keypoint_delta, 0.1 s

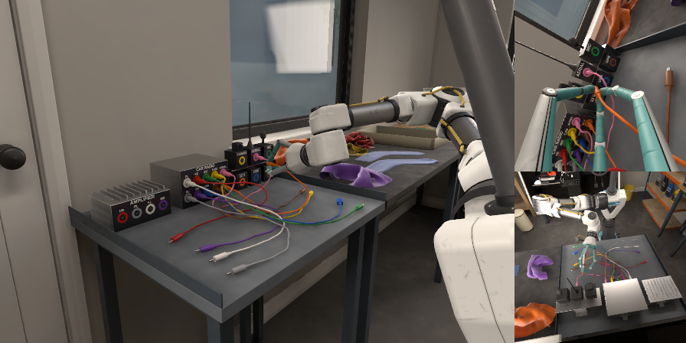R 43 268 1050, -44 35 83, 16 94 -31, 5, tips 0 -18 198, 4 2 199, -4 2 199. Base. Camera 357, 0 26 97, 100 0 0

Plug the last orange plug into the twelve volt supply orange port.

R489529514458488476463500475t500511496i483491492m517491492 B500500500
